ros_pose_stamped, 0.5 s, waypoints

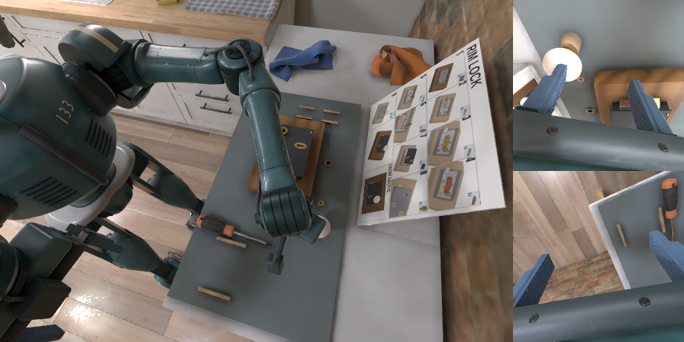R 329 -145 296, 0 1 -100, 0 100 1, 110. L 550 123 125, 4 29 -96, -99 15 1, 70. Base. Camera 577 -42 656, -27 39 -88, 89 44 -7
right_pose: {position: {x: 0.3293, y: -0.1448, z: 0.2958}, orientation: {x: 0.000, y: 1.000, z: 0.004, w: 0.002}}
right_gripper: {position: 0.1100}
left_pose: {position: {x: 0.5496, y: 0.1229, z: 0.1247}, orientation: {x: -0.644, y: 0.751, z: 0.097, w: 0.108}}
left_gripper: {position: 0.0696}
base: {forward: 0.0000, left: 0.0000, turn_left: 0.000}

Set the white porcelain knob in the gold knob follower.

right_pose: {position: {x: 0.3292, y: -0.1451, z: 0.2958}, orientation: {x: 0.000, y: 1.000, z: 0.004, w: 0.001}}
left_pose: {position: {x: 0.5992, y: 0.1405, z: 0.1136}, orientation: {x: -0.759, y: 0.641, z: 0.084, w: 0.072}}
base: {forward: -0.0002, left: -0.0001, turn_left: 0.000}
